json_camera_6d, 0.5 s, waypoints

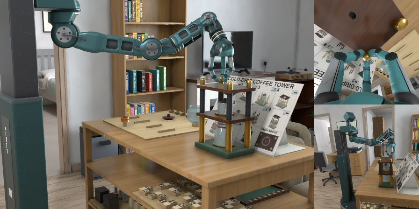R 262 -104 1578, 0 99 16, -67 -12 73, 14, tips 0 -15 151, 13 8 151, -13 8 151. Base. Camera 1273, -1 -98 -18
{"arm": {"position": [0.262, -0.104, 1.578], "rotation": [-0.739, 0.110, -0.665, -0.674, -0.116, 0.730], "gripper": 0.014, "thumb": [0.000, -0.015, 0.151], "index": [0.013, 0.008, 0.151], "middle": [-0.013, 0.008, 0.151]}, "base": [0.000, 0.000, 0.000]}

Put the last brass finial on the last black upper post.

{"arm": {"position": [0.262, -0.104, 1.578], "rotation": [-0.739, 0.110, -0.664, -0.674, -0.116, 0.730], "gripper": 0.019, "thumb": [0.000, -0.019, 0.151], "index": [0.016, 0.009, 0.151], "middle": [-0.016, 0.009, 0.151]}, "base": [0.000, 0.000, 0.000]}
